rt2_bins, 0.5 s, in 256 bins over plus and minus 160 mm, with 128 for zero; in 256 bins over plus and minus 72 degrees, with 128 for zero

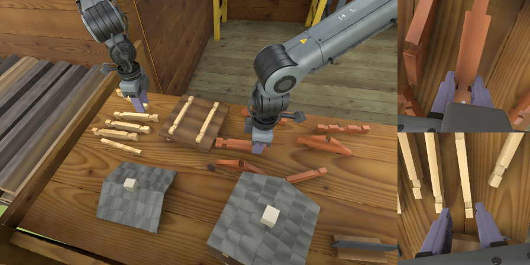R 493 -238 89, 5 1 -100, -96 -29 -5, 36. L 501 172 54, -4 -2 -100, -98 -22 4, 27. Camera 884 196 621, -52 -30 -80, -39 92 -9

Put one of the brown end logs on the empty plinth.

0 114 223 175 136 105 164 158 99 118 172 118 167 168 255
